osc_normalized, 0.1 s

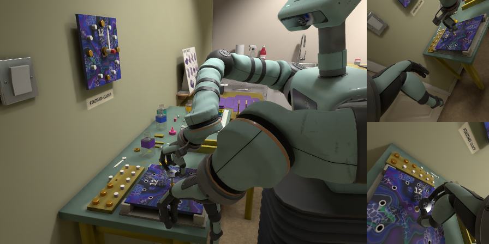R 490 107 61, 0 0 -100, 79 -61 0, 14, tips 14 20 91, 14 56 91, 5 38 53. L 418 395 143, -1 0 -100, -86 50 0, 66, tips 12 0 104, 17 -79 105, 3 -79 105. Base. Camera 399 702 430, 9 -94 -34, -100 -10 -1

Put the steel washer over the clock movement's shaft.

[0.001, -0.010, -0.016, 0.000, 0.000, 0.000, 1.00, 0.000, 0.000, 0.000, 0.000, 0.000, 0.000, 0.000, 0.000, 0.000, -0.002, 0.002, 0.000, 0.000, 0.000, 0.000, -0.65, 0.000, 0.000, 0.000, 0.000, 0.000, 0.000, 0.000, 0.000, 0.000, 0.000, 0.000, 0.000]
